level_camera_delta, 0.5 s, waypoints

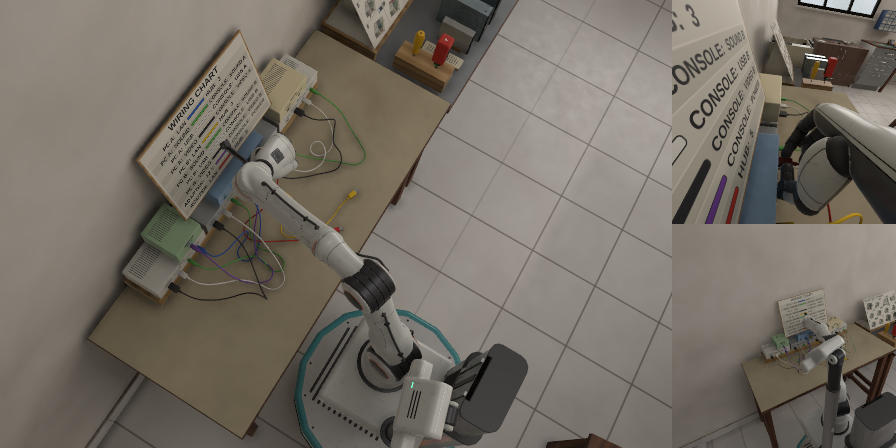R -111 1851 862, -30 90 32, 74 1 68, 0, tips 17 54 153, 26 82 158, 9 64 89, -14 61 79, -31 59 72. Base. Camera 1973, 5 94 33, 100 -6 0

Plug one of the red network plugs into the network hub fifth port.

R502504498499498500505t500494500i499506500m500500501r500500501l500500501
